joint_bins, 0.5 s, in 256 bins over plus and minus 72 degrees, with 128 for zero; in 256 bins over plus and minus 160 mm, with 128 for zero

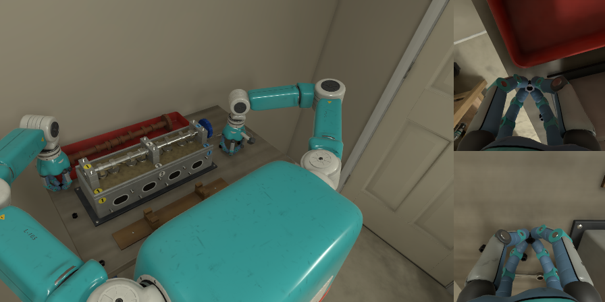R joints 87 82 -84 117 98 -78 9, 419 -334 40, 0 -1 -100, 73 69 -1, 9, tips 0 -10 123, 12 0 123, 0 13 124, -12 0 123. L joints 95 43 -88 64 -77 81 -25, 596 215 37, 1 0 -100, 44 -90 0, 10, tips 0 13 123, 12 0 123, 0 -11 123, -11 0 123. Torso joints 336. Base. Camera -132 300 732, 52 -57 -64, -66 -74 12

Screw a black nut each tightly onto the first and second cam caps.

144 124 139 122 144 108 105 0 128 128 128 128 128 128 128 128 128 128 128 128 142 131 131 126 135 143 156 0 128 128 128 128 128 128 128 128 128 128 128 128 128 128 128 128
